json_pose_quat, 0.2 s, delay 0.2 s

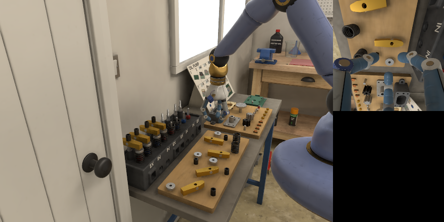R 482 -92 138, 1 0 -100, 91 -42 1, 39, tips 0 -28 146, 24 14 146, -24 14 146. Base. Camera 141 823 594, 49 -77 -40, -85 -52 -3
{"arm": {"position": [0.482, -0.092, 0.138], "rotation": [0.004, 0.843, 0.538, 0.003], "gripper": 0.039, "thumb": [0.000, -0.028, 0.146], "index": [0.024, 0.014, 0.146], "middle": [-0.024, 0.014, 0.146]}, "base": [0.000, 0.000, 0.000]}

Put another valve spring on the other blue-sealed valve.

{"arm": {"position": [0.412, -0.125, 0.110], "rotation": [0.004, 0.839, 0.543, -0.002], "gripper": 0.040, "index": [0.024, 0.013, 0.146], "middle": [-0.024, 0.013, 0.146]}}
